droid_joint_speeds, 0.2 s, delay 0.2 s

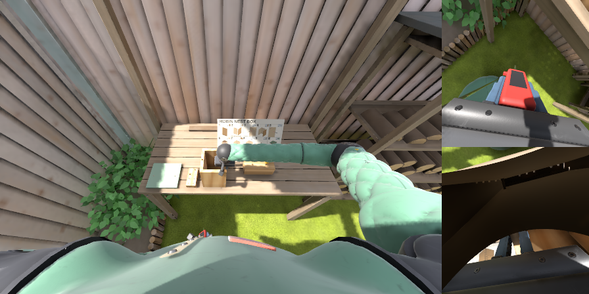R joints 54 32 -93 110 44 -80 -96, 591 -22 847, 15 -1 -99, 1 100 -1, 15. L joints 3 39 -86 126 -24 -92 -60, 229 88 751, 47 12 -87, 50 -85 15, 42. Torso joints 892. Base. Head 0 52. Camera 134 1 1644, 61 0 -79, 0 -100 0

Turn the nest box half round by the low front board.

[0.00, 0.00, 0.00, 0.00, 0.00, 0.00, 0.00, 1.00, 0.08, 0.13, 0.30, 0.12, 1.21, -0.07, -0.26, 0.71, 0.000, 0.000, 0.000, 0.00, 0.00, 0.00]
